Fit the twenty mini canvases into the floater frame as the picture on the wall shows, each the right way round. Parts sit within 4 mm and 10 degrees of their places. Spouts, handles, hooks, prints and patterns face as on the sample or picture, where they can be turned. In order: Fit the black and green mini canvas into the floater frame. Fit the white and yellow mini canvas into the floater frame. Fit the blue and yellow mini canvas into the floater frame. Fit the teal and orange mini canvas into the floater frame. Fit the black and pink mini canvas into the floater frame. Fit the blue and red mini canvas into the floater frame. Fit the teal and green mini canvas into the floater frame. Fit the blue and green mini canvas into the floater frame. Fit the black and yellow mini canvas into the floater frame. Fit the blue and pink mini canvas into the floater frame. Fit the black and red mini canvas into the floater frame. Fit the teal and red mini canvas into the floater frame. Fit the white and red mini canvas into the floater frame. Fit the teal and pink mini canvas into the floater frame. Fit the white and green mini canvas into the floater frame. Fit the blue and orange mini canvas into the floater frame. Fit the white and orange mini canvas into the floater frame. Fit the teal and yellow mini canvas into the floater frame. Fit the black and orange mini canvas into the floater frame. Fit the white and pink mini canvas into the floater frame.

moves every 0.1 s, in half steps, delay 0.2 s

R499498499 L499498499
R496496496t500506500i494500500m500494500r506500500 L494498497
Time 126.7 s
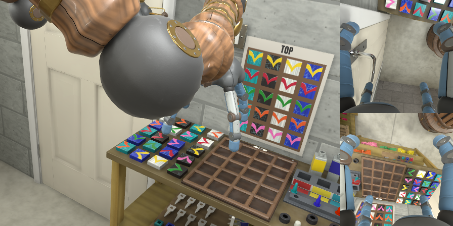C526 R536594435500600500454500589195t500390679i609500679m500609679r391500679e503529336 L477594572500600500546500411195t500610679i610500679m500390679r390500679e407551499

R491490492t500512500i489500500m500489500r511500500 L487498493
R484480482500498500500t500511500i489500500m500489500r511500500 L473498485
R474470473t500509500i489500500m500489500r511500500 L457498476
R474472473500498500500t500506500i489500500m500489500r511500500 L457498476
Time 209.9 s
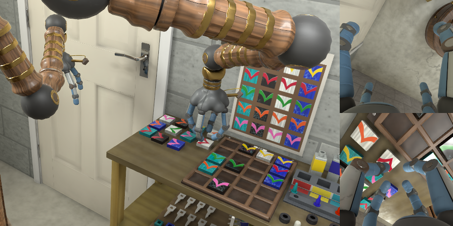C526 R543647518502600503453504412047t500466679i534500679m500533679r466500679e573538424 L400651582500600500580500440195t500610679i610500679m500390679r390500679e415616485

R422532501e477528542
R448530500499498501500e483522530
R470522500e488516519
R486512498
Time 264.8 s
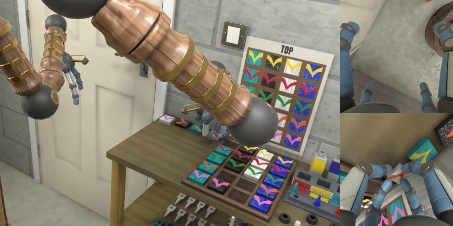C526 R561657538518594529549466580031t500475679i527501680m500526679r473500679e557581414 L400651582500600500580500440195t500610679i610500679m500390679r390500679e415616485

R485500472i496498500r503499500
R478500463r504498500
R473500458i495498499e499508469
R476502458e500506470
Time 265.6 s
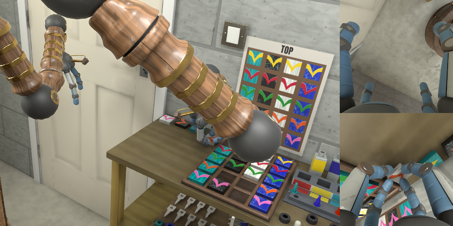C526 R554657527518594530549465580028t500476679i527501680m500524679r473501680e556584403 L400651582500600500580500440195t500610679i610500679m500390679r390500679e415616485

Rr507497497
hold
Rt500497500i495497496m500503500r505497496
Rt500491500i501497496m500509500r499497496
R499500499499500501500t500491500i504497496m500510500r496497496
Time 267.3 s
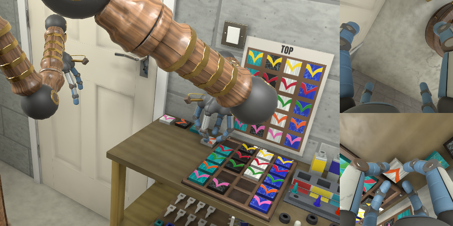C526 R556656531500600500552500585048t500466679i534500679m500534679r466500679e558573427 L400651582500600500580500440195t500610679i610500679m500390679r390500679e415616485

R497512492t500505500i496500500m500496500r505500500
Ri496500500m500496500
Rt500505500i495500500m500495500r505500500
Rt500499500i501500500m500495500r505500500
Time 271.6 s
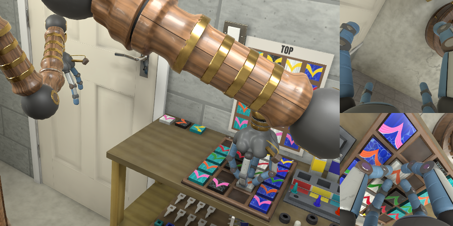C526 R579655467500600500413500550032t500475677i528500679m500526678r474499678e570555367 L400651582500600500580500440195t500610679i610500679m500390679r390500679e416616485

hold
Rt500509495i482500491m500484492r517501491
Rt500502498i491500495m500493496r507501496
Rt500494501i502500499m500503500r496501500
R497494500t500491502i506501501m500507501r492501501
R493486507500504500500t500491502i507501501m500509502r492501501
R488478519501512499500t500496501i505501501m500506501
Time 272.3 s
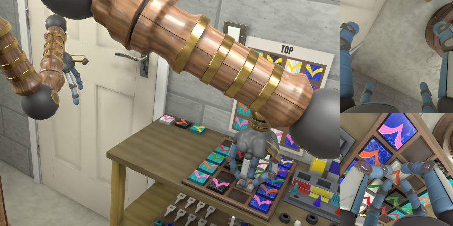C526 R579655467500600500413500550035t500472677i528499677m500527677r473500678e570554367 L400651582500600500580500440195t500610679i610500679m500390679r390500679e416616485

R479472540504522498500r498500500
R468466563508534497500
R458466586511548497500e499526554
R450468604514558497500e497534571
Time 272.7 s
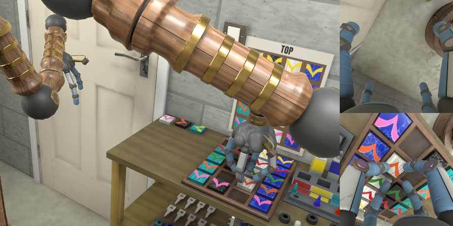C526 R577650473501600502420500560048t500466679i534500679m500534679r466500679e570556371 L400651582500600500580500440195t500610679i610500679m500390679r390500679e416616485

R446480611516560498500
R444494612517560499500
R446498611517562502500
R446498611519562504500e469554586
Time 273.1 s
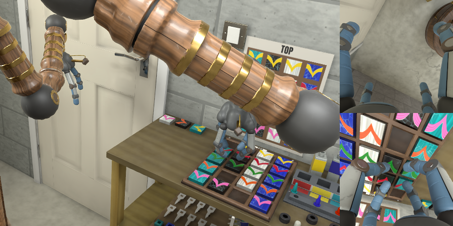C526 R565645500506599512458492590048t500466679i534500679m500534679r466500679e568566387 L400651582500600500580500440195t500610679i610500679m500390679r390500679e416616485

R446500611520560502500e465550585
R446502611521560504500e459550585
R446516611521560506500e449554584
R450532606521558506500e440554581
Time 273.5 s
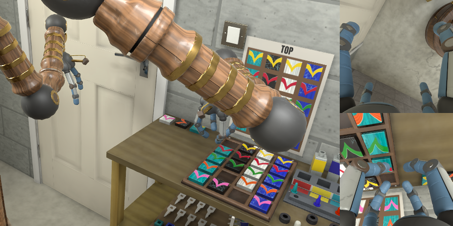C526 R554645524511597521503478598048t500466679i534501679m500534679r466500679e561577406 L400651582500600500580500440195t500610679i610500679m500390679r390500679e415616485

R456540588519548506500e444546565
R467538565517534505500e455536545
R480528539511520502500
R491518516507510501500
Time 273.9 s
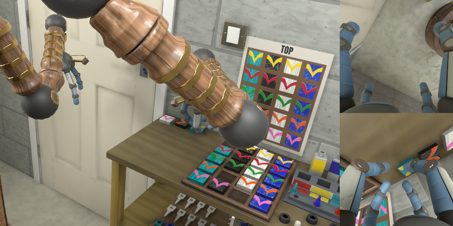C526 R546652543514595527536469588048t500466679i534501679m500534679r466500679e549587421 L400651582500600500580500440195t500610679i610500679m500390679r390500679e415616485

R497508506
hold
hold
hold
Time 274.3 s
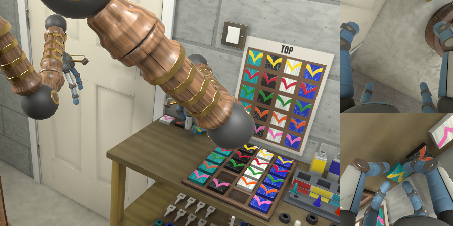C526 R544656547515594530543466584048t500466679i534501679m500534679r466500679e547589422 L400651582500600500580500440195t500610679i610500679m500390679r390500679e415616485

hold
hold
R500498497
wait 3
R499506499t500506500i495499500m500495500r505500500
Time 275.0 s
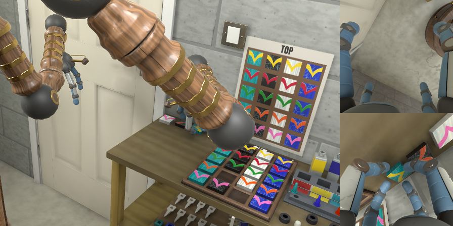C526 R544656547515594530543466584048t500466679i534501679m500534679r466500679e547589422 L400651582500600500580500440195t500610679i610500679m500390679r390500679e415616485

R499510499i490499500m500490500r510500500
R499508499t500506500i495500500m500495500r505500500
Rt500505500i495500500m500495500r505500500
R500500497t500503498i495500498m500497498r504500498
R498500496t500507496i488500495m500490495r511500495
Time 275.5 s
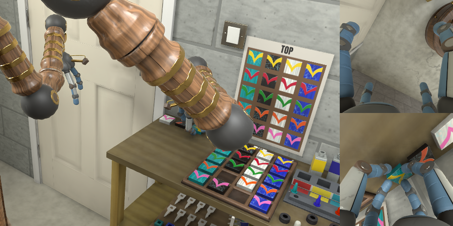C526 R544657547515594531543466584035t500473679i529500679m500527679r471500679e547589422 L400651582500600500580500440195t500610679i610500679m500390679r390500679e415616485

R497500492t500511494i482500491m500484492r518499491
R492500485t500511495i479499490m500483492r521499490
R484500474t500508496i478499489m500488494r521499489
R478500465t500503499m500494497
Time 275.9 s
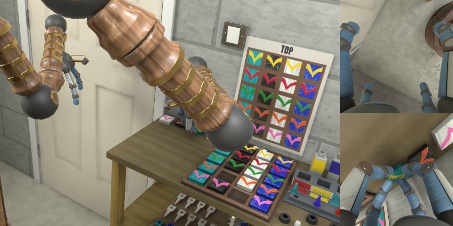C526 R544657546515594531543466584013t500483674i527501679m500515673r473501679e547590420 L400651582500600500580500440195t500610679i610500679m500390679r390500679e415616485

R477500460t500500501i481499490m500500501r519499490e498512473
R478500463t500497502i483499492m500504503r517499492e499510475
R483500471t500488506i497499500m500517509r503499500e498508482
R488502481r504499500e498504490
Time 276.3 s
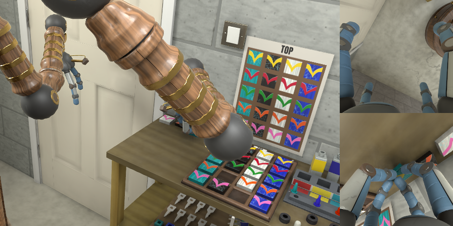C526 R540657539516594531542465584002t500487673i527501679m500508670r473501679e546593413 L400651582500600500580500440195t500610679i610500679m500390679r390500679e416616485

R493502490i496499500
R497502494i496498499r505497499
Ri495497498
Rr506496498
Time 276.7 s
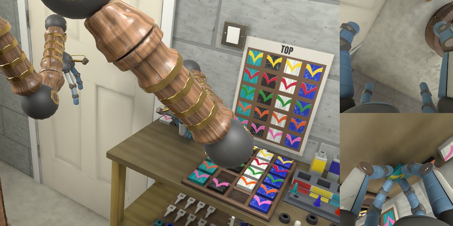C526 R538657536516594531542465584029t500476678i526502680m500524678r473502680e546594411 L400651582500600500580500440195t500610679i610500679m500390679r390500679e416616485

Rt500497500i498496497m500503500r503496497
R497502497t500492500i504496497m500509500r496495497
R499500499497502500500t500491500i506497497m500509500r494496497
R502492504490502505500i507498498r493497498
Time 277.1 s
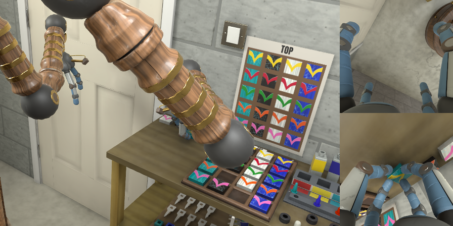C526 R538657536516594531542466584035t500472679i527499679m500527678r473500679e546594411 L400651582500600500580500440195t500610679i610500679m500390679r390500679e416616485

R506486511483500509500i505501501r495501501
R508486518471500514500r497502502
R509488522464500518500i501502502
R508494521468500517500
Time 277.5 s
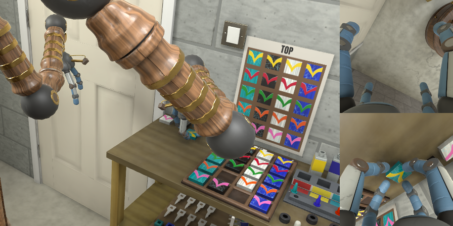C526 R539655538508599514545484588048t500466679i534499678m500533678r466499679e548589422 L400651582500600500580500440195t500610679i610500679m500390679r390500679e416616485

R506500514478500512500
R502502504489500506500
R500498500
hold
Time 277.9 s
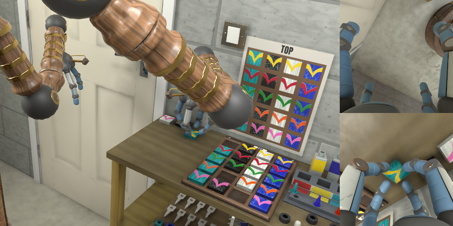C526 R540656540500600500546500589048t500466679i534500679m500534678r466499679e547582436 L400651582500600500580500440195t500610679i610500679m500390679r390500679e415616485

hold
R500508497t500502500i497500500m500498500r503501500
R500514494t500504500i495500500m500496500r505501500
Rt500504500i495500500r505500500
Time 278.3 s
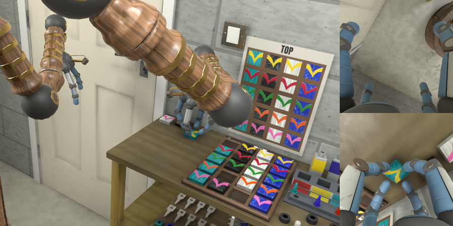C526 R540657540500600500546500589046t500467679i533500679m500533678r467500679e547582436 L400651582500600500580500440195t500610679i610500679m500390679r390500679e415616485

R500500497t500504500i495500500m500496500r505500500
Rt500504500i500500499m500501500r501500499
Rt500504500i500500499
Rt500502499i493500497m500495498r506500498
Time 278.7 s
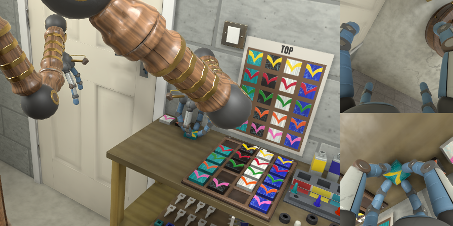C526 R540657540500600500546500589039t500471679i530500679m500530679r471500679e547582435 L400651582500600500580500440195t500610679i610500679m500390679r390500679e415616485

Rt500503498i490500497m500491497r509500497
R499494499t500503498
R499486499500498500500t500503498i491500497m500493497r508500497e507488507
R503472497500494500500t500503499i490501496m500493497r509501496
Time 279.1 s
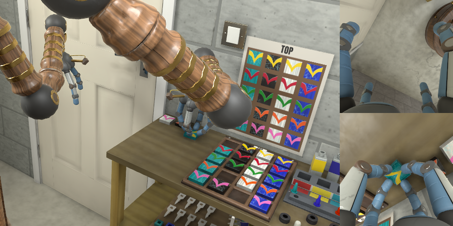C526 R540657540500600500546500589033t500475677i528499678m500527678r473499678e547582435 L400651582500600500580500440195t500610679i610500679m500390679r390500679e415616485

R508462494501490499500t500503499i489501495m500493497r510501495
R517460491501478499500t500503499i488501494m500494497r512501495
R526462486501466499500t500502499i487501494m500494497r513501494
R536468482503452497500t500502498i486501493m500494497r514501493
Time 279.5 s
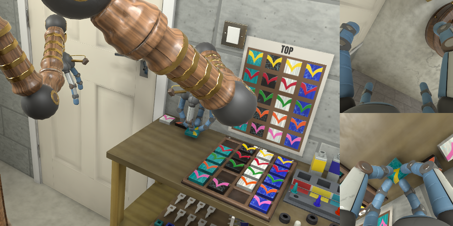C526 R543649539501600501534499594022t500479676i527499679m500520675r473499678e551579434 L400651582500600500580500440195t500610679i610500679m500390679r390500679e416616485

R545476479503442497500t500502498i484501492m500494497r515501492e533466476
R549486477503440497500t500502499i483501492r516501492e533466476
R550494476501440496500t500502499i482501491m500494497r517501491
R546498477503438494500t500503499i481501490m500494497r519501490
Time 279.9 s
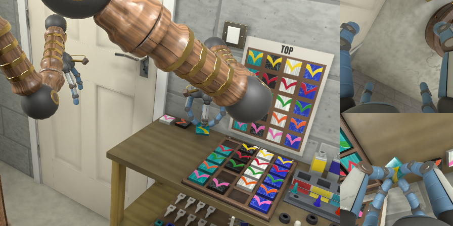C526 R553645534502600504491496600017t500481674i527498679m500517673r473499679e558572428 L400651582500600500580500440195t500610679i610500679m500390679r390500679e415616485

R547496479503438494500i480502489m500493496r520501489
R547498476503440494500t500502499
R547498476501440493500e525470477
R546502477501438493500
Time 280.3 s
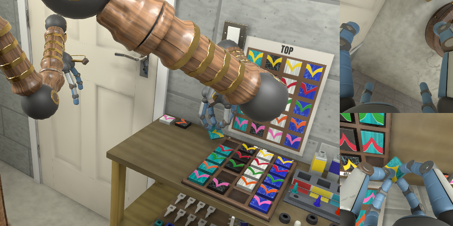C526 R563645530504600507452496588010t500484673i527499679m500513671r473499678e563568421 L400651582500600500580500440195t500610679i610500679m500390679r390500679e415616485

R546508480501440493500m500499500
R536518482501450493500
R528524485500464494500
R517524491500478497500
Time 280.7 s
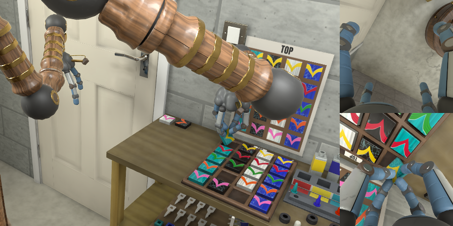C526 R573648526505599510419499559007t500484672i527500679m500511670r473501679e567564415 L400651582500600500580500440195t500610679i610500679m500390679r390500679e415616485

R507518496500490497500
R500510497
hold
R500498497500500500500
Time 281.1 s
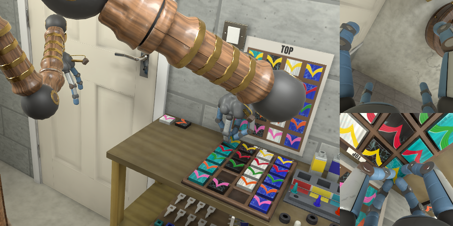C526 R575652525506599510413500550007t500484672i527502678m500510670r473502679e566564415 L400651582500600500580500440195t500610679i610500679m500390679r390500679e415616485

Rt500502500i493499497m500499500r507499497
Rt500501500i497500499r504500499
R497498500t500490506i514501508m500512507r486501508
Rt500494504i507501505m500505504r493501505
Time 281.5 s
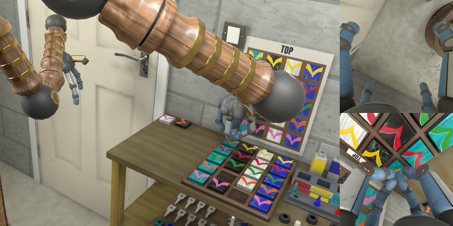C526 R575652524506599510413500550008t500484673i510499670m500512671r490499670e567565414 L400651582500600500580500440195t500610679i610500679m500390679r390500679e415616485

Rt500492505i513501507m500511506r487501507
Rt500497502
R494492500t500492502i512500503m500512503r488500503
R486482503501500499500t500491500i511500501m500511501r489500501
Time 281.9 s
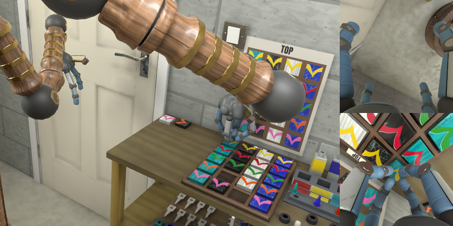C526 R575652525506599510413500550029t500475679i524500678m500524678r476500678e566565414 L400651582500600500580500440195t500610679i610500679m500390679r390500679e415616485

R471472511503500497500
R450468519506500497500t500496500
R427474531508500497500
R408484543511502494500e486512533
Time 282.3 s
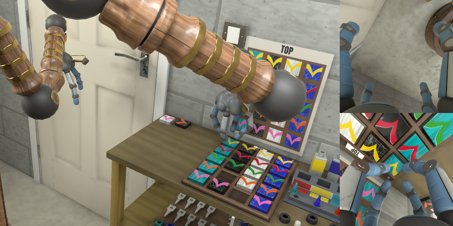C526 R567646528508599513414500550047t500467679i533500679m500533679r467500679e567564415 L400651582500600500580500440195t500610679i610500679m500390679r390500679e415616485

R398494553512502493500e482512546
R399498558512500493500
R403508563511500494500
R407526567511502494500
